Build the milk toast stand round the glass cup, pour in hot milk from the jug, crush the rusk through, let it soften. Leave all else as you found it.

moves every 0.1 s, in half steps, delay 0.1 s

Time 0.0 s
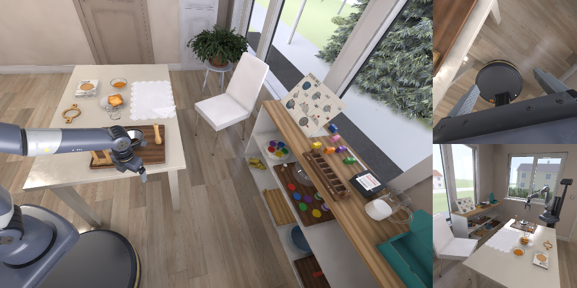C548 R426683362500600499592500461110e369580319

hold
R500494500
R500480500e500482500
R499464498e500464500
R499454498e499456498
R499452498e497458499
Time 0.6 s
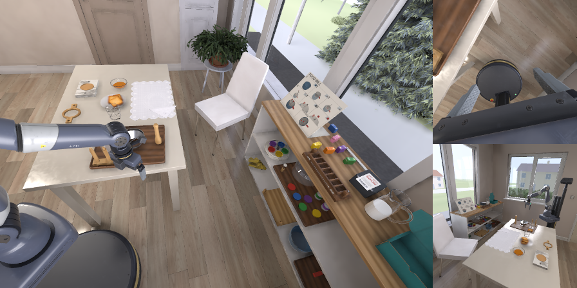C548 R426676362500600499592500461110e369574318

R500456500e500460500
R500468500e504462503
R500486500e505476504
hold
hold
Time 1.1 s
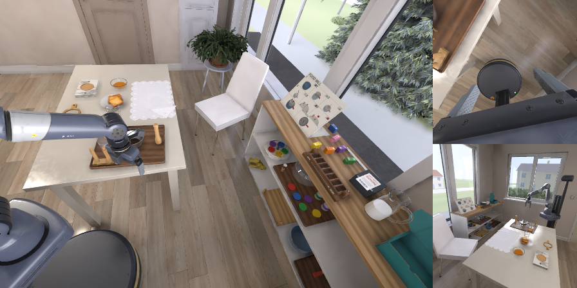C548 R426669362500600499592500461110e369566319

hold
hold
R487506514500500500496
R471514531500498500500
R454522550
R444528564500498500500
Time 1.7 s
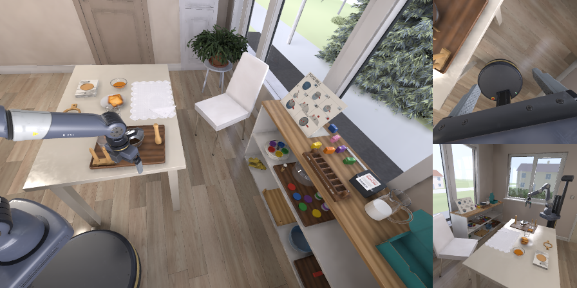C548 R423670366500600499592500462106e369567320

R437534573
R433534575503498501500
R433536577503496501500
R434534576
R433534577501498502500
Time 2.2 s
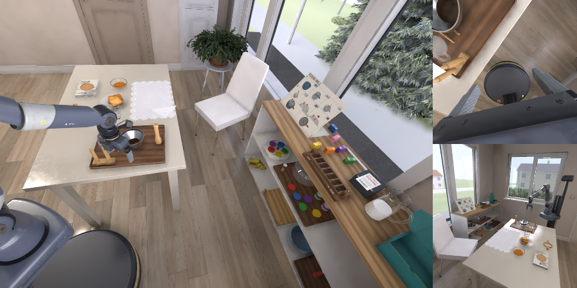C548 R406680385500600499593500464106e367569331

R433534575
R435534574500498500500
R434534576502496499500
R434534576
R434534576501498502500
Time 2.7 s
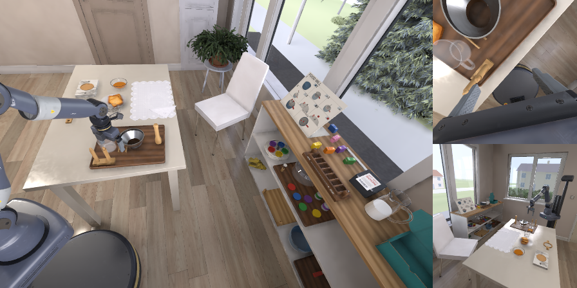C548 R387690407501600499594499466106e364576347

R434534576501498502500
R434536576503498501500
R438532570503498501500
R442530565
R455522551500498500500
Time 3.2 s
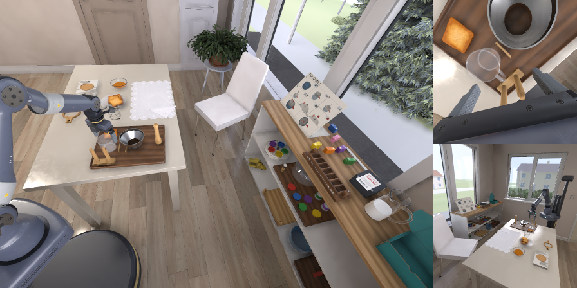C548 R369700428500600500595500467106e357588364

R471514534500496500500
R485506515503498501500
R496500502
hold
hold
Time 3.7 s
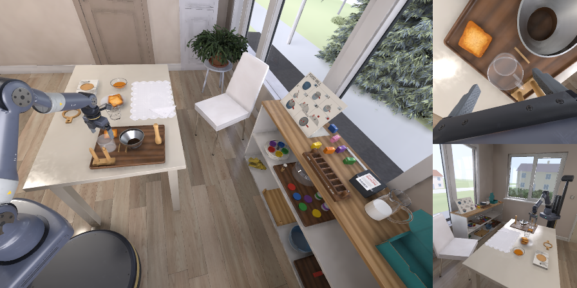C548 R362704437500600500595500469106e354594370

hold
hold
hold
R503496496
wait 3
R498516496
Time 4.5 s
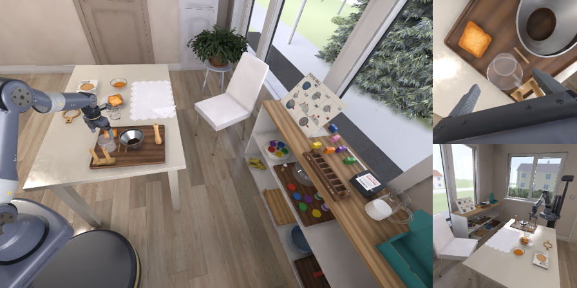C548 R362703436500600500595500469106e354593369

R498534496
R498544496
R501544497
R501542497
R501540497500500500500
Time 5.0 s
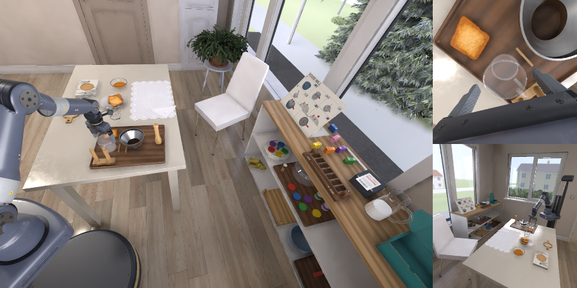C548 R362715436500600500595500469106e354599374

R501538497
R502532499
R501518497
hold
hold
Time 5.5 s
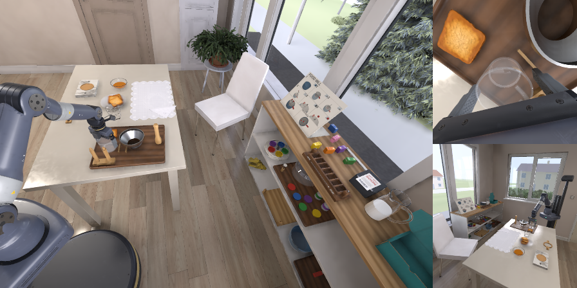C548 R362722436500600500595500469106e355603377

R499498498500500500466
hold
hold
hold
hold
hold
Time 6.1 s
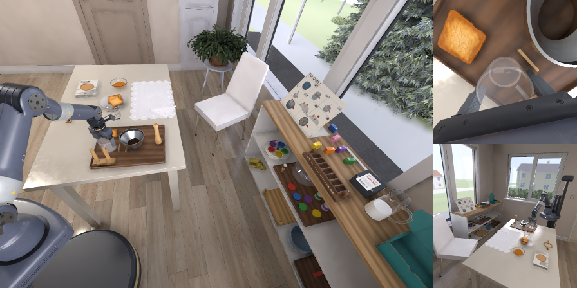C548 R362722436500600500595500469082e354603377

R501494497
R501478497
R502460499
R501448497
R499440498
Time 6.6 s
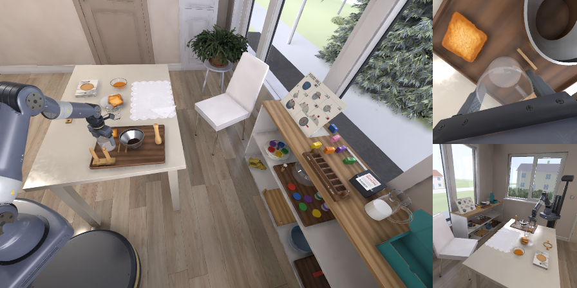C548 R362718436500600500595500469082e354601375

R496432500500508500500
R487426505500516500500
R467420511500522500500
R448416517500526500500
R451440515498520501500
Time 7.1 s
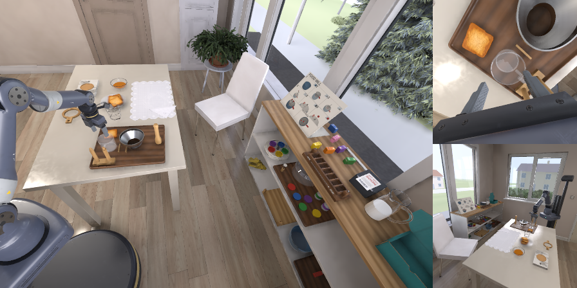C548 R358699438500600500591500459072e351592368

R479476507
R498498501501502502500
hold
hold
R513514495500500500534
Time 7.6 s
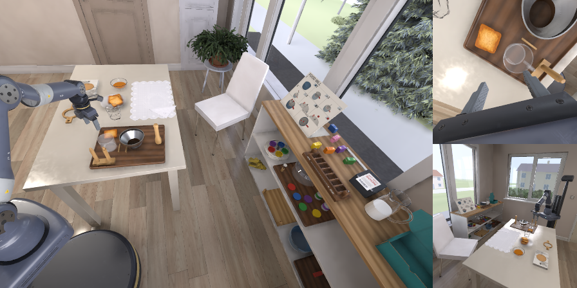C548 R352691440500600500587500451072e348590367

R529530491500498500500
R541544487500496500500
R544552485
R535554490502498499500
R521548493502498499500
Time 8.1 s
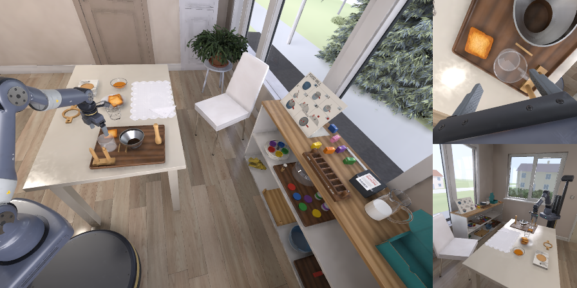C548 R361702438500600500588500452104e353594370

R511544494
R503544496
R499546498
R499544498
R501540497
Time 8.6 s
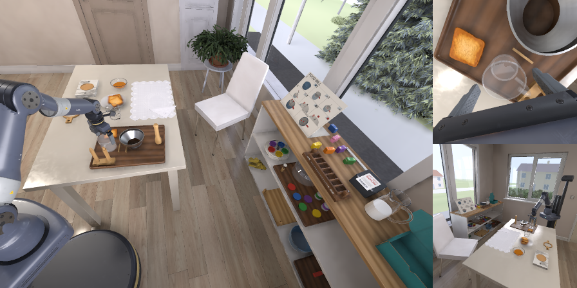C548 R362714437500600500588500453106e354599374

R501534497
R502520499
hold
hold
hold
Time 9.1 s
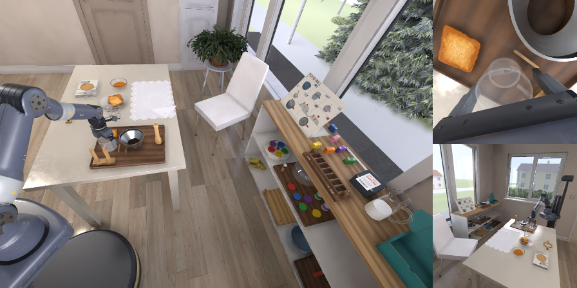C548 R362722437500600500588500453106e355604377

R501498497500500500466
hold
R499498498
hold
hold
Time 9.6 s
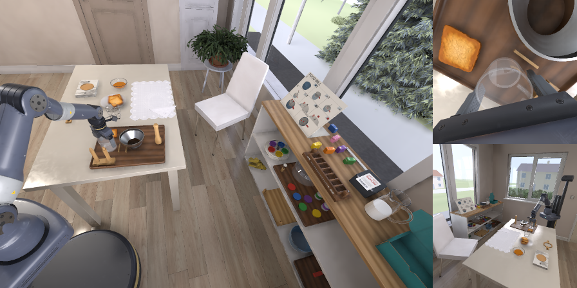C548 R362722437500600500588500453084e355604377

hold
R501488497
R501468497
R501452497
R501444497
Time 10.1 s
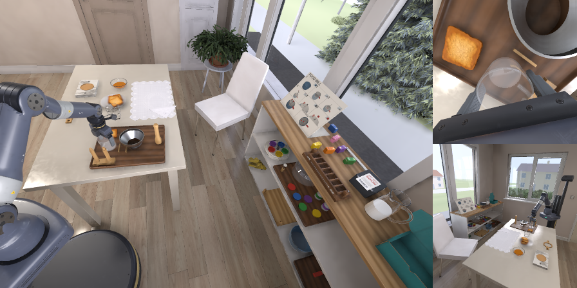C548 R362717437500600500588500453083e355602376

R497436499500504500500
R492426502500512500500
R477420508500520500500
R457414514500524500500
R437416518500528500500
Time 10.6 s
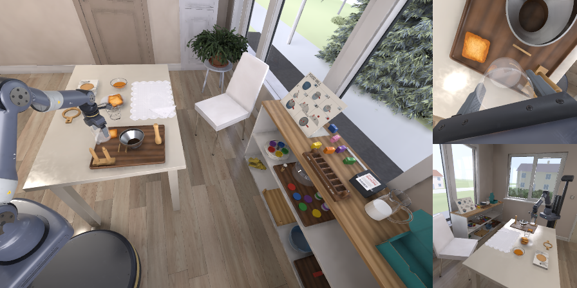C548 R359699439500600500582500443083e352593369

R419428523501528502500
R417446527501528502500
R422462524498526501500
R439474517498522501500
R465486510501516502500
